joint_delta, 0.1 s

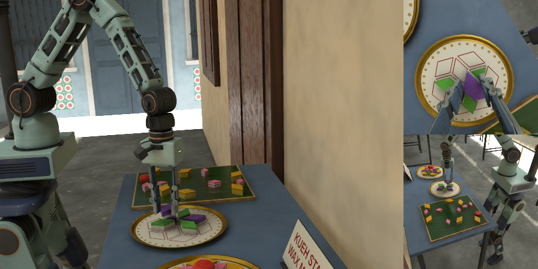R joints 18 36 -15 112 15 35 69, 418 -231 76, -1 0 -100, -93 37 1, 38. Torso joints 428. Base. Camera 489 -1303 524, 3 97 -24, 100 -5 -5

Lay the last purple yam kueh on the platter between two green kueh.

R526530503455501512477499 B500500500
